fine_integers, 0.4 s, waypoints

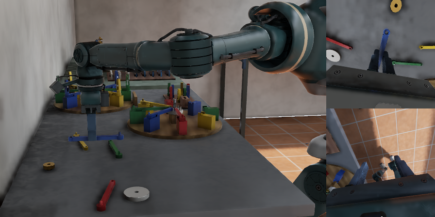R 499 -235 178, 1 0 -100, -46 -89 0, 69. L 299 613 95, 0 0 -100, 89 -47 0, 11. Base. Camera -636 1100 427, 77 -59 -24, -61 -79 0
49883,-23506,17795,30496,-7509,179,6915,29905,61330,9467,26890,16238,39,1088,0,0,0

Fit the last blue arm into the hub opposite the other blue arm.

49897,-23514,17803,30500,-7508,182,6914,33249,53665,15479,25826,17971,-9,0,2,-12,0
